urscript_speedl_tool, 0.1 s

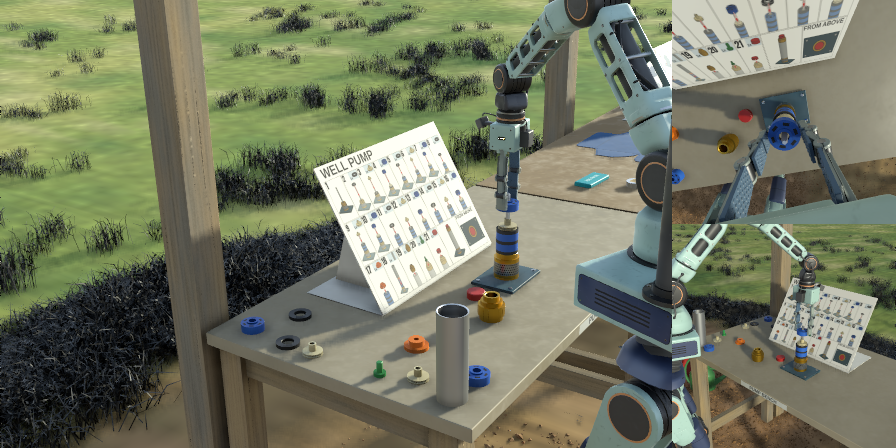R 372 648 1865, -1 100 -1, 55 1 83, 50. Base. Camera 1656, -2 35 94, 100 4 0

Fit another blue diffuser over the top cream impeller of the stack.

speedl(in_tool([0.005, 0.000, 0.105, 0.01, -0.01, 0.14]), a=5)
rq_move(179)
set_base([0.000, 0.000, 0.00])
